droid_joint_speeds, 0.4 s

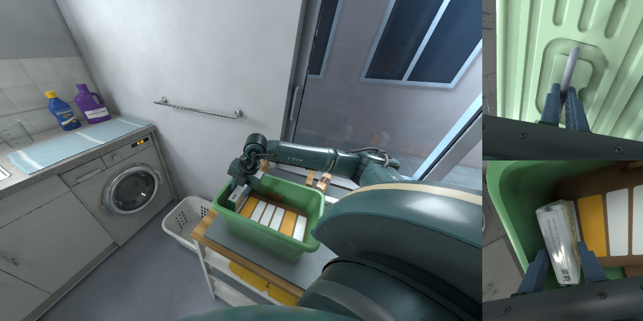R joints 49 65 -53 115 -110 82 106, 445 -287 174, 23 11 -97, -86 -45 -25, 42. L joints 135 99 -118 112 -98 96 -57, 364 500 300, 23 9 -97, -92 -32 -24, 9. Torso joints 484. Base. Camera 101 -51 608, 66 -47 -58, -58 -82 0

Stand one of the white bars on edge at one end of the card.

[0.03, 0.07, 0.05, 0.03, 0.09, 0.03, -0.03, 0.53, 0.00, 0.00, 0.00, 0.00, 0.00, 0.00, 0.00, 1.00, 0.000, 0.000, 0.000, 0.000]
